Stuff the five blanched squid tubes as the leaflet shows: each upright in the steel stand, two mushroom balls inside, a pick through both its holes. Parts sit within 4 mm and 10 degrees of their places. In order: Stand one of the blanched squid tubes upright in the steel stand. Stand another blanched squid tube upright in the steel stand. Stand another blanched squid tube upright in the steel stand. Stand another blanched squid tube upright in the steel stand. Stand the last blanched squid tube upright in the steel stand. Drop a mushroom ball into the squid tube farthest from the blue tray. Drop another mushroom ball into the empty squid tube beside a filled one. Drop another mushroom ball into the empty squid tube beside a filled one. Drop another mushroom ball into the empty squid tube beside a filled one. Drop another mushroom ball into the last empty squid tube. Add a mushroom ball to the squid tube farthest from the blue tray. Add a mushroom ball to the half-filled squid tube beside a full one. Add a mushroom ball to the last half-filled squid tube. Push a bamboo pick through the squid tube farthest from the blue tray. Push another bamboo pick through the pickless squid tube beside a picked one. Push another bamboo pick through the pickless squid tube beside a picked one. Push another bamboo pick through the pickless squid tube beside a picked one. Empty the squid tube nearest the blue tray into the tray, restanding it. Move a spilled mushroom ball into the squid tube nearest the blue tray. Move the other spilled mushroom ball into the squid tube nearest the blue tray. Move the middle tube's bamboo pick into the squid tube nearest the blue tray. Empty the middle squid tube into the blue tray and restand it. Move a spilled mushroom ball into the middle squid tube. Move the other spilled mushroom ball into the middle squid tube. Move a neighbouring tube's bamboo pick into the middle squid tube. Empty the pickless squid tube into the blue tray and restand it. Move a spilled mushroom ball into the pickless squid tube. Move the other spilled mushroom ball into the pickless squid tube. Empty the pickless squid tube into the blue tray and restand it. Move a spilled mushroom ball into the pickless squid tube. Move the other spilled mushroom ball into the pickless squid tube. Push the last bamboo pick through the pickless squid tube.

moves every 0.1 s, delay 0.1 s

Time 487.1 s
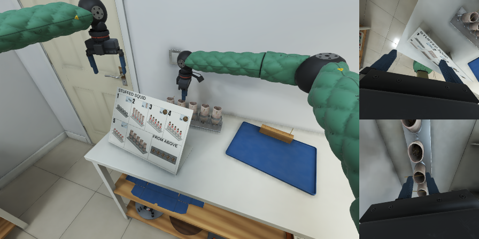C539 R508620444498599511476510403029e605547356 L426570411500600500600500500110e342532318

R500501497514487501500
R499500497514487501500
R499501497514487502497
R498500497514486502496
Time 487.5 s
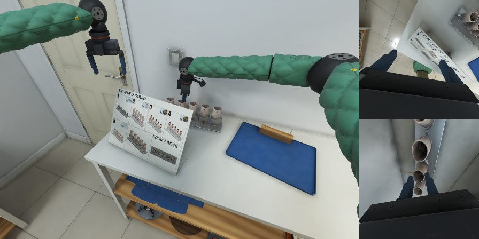C539 R507622443493595530495530405026e612546353 L426571412500600500600500500110e342532318

R499500497514486501500
R498499497513487501500
R499500497513487502497e510509496
R498500496514487502496
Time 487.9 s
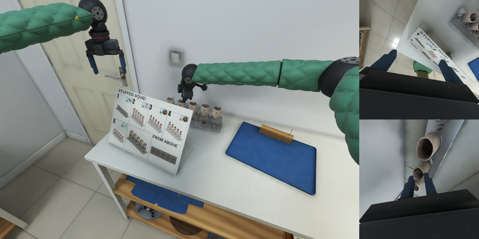C539 R506622442485588544510546412025e619548350 L426570412500600500600500500110e342532318

R498499496514487502500
R498500496514487501500
R498500496514487501497
R498499495513486502500
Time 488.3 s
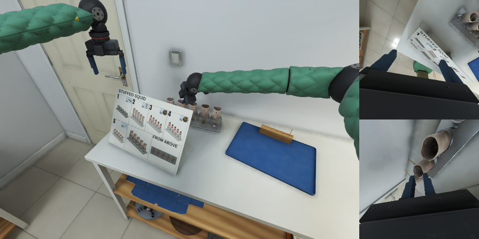C539 R504623441472576559527565429018e626551347 L426571412500600500600500500110e342532318

R498498495513486502500
R498499495514487501500e509515495 Le506504507
R497500495514487501497e508516495
R498500495514487502500e509519494
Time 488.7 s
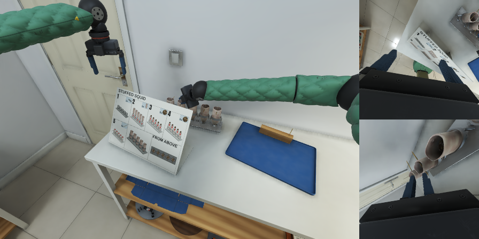C539 R503623440460565565537576446018e632556344 L426571412500600500600500500110e342532318

R498500495514486502500
R498500495514486502500
R498502494513487502497
R497510492511490501496
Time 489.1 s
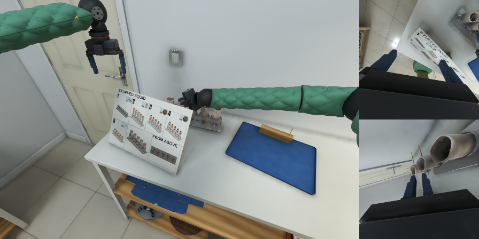C539 R502623438444549567544586474012e638563340 L426570412500600500600500500110e342532318

R498516491508493501500
R499517493504496501500
R500513497
R500506499
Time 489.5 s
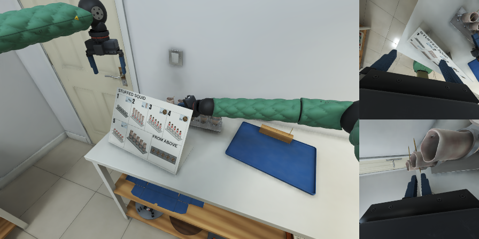C539 R501629436438543566545588485011e640573337 L426570412500600500600500500110e342532318

hold
hold
hold
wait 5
R500499501
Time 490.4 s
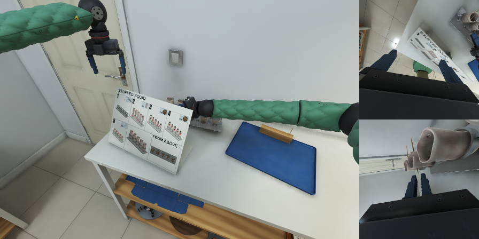C539 R501631436438542566545588486011e640575336 L426570412500600500600500500110e342532318

R500500504
R500500506500501500500
R500500506
R500500504
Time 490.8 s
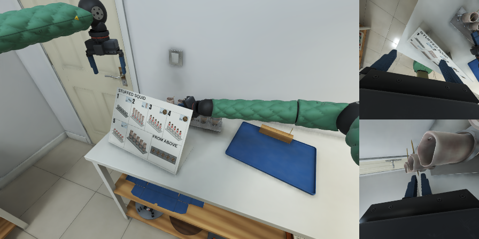C539 R500631438438542566545588486011e639575337 L426570412500600500600500500110e342532318

R501500503
R501499502
hold
hold
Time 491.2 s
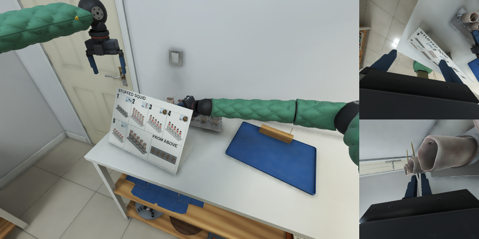C539 R500632440439542567545588485011e638575338 L426570412500600500600500500110e342532318

R501499499500500500488
hold
hold
hold
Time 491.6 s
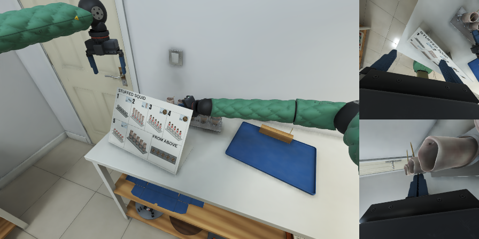C539 R500632440439542567545588485001e638575338 L426570412500600500600500500110e342532318

hold
hold
hold
hold
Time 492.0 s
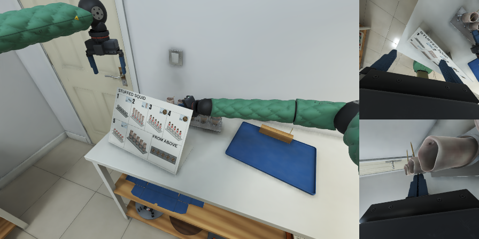C539 R500632440439542567545588485001e638575338 L426570412500600500600500500110e342532318

hold
hold
hold
hold
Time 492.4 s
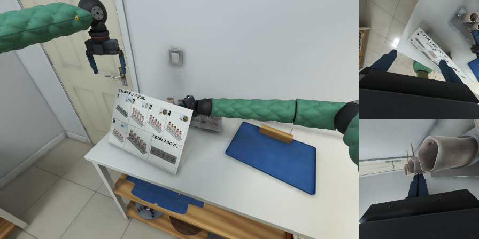C539 R500632440439542567545588485001e638575338 L426570412500600500600500500110e342532318

hold
hold
hold
hold
hold
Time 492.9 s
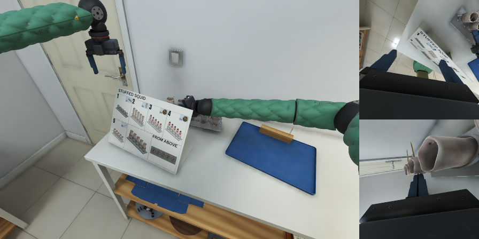C539 R500632440439542567545588485001e638575338 L426570412500600500600500500110e342532318

hold
hold
hold
R500498497
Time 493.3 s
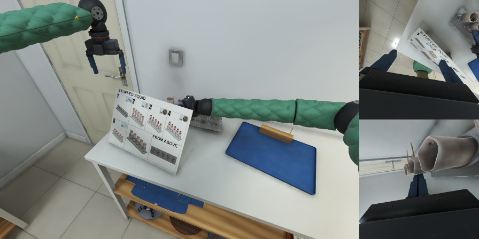C539 R500632440439542567545588485001e638575338 L426570412500600500600500500110e342532318

R499498495
R498498491
R497498488
R496499485
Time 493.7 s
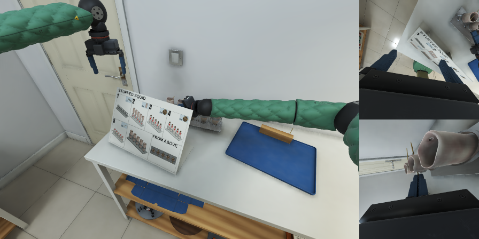C539 R499632438439542567545588485001e638576338 L426570412500600500600500500110e342532318

R496499483
R495499482
R494499481
R494500481
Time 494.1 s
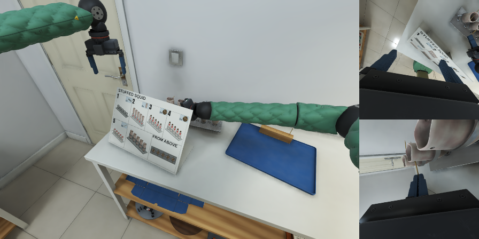C539 R498632433439542567545588485001e639578337 L426570412500600500600500500110e342532318

R494499480
R495499482
R495499484
R497499487
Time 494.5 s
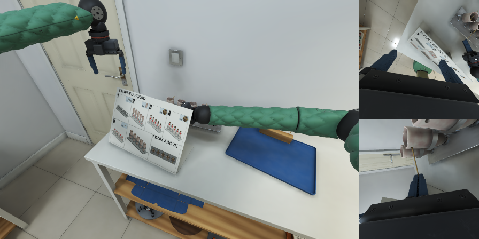C539 R495632425439542567545588485001e640581335 L426570412500600500600500500110e342532318

R498499489
R502499491
R507499492
R514498491499500501500
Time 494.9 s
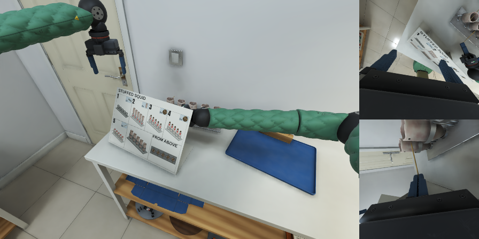C539 R494632420439542567545588485001e641583334 L426570412500600500600500500110e342532318

R520497490
R523496490498501501500
R524497490
R522498492
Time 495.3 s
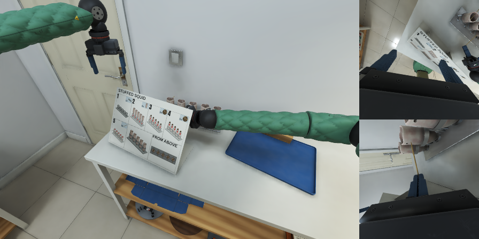C539 R501631417439543566544588483001e648582329 L426570412500600500600500500110e342532318

R519499494
R513498495
R509498497
R505499498
